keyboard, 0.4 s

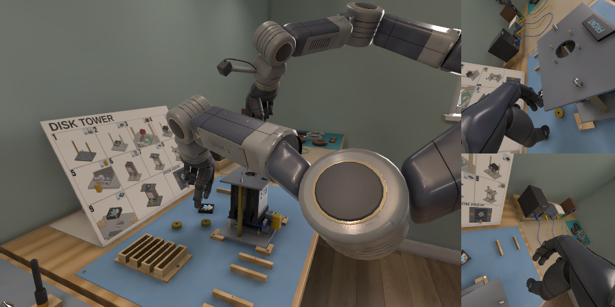R 74 135 701, 11 99 5, -17 -3 98, 33, tips 15 23 124, 24 71 125, 6 71 125, -10 40 66, -22 39 59. L -65 277 583, -14 99 3, -14 1 -99, 35, tips 15 -22 124, 23 -72 126, 6 -72 125, -10 -40 66, -22 -39 60. Base. Camera 362, 1 27 96, 100 -2 0

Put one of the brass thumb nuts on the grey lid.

R> d3 r1 w2 q16 l3 x1 L> d13 f34 w11 l3
